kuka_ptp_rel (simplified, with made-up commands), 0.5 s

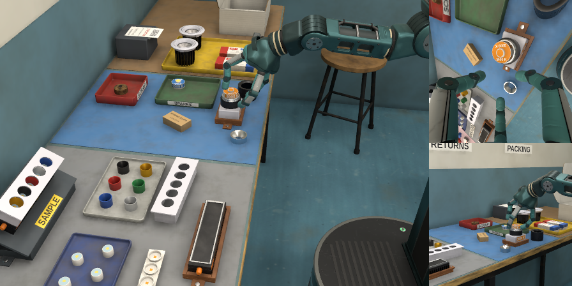R joints 0 -2 100 -22 -34 -145, 531 -22 104, 46 2 -89, -83 35 -42, 63, tips 0 -40 152, 34 20 152, -35 20 152. Torso joints 788. Base. Camera 574 1067 736, 2 -81 -59, -100 -2 0

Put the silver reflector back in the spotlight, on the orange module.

PTP_REL {A1 -9.64, A2 -3.12, A3 -6.91, A4 -22.31, A5 6.59, A6 23.92}
GRIP(62.9)
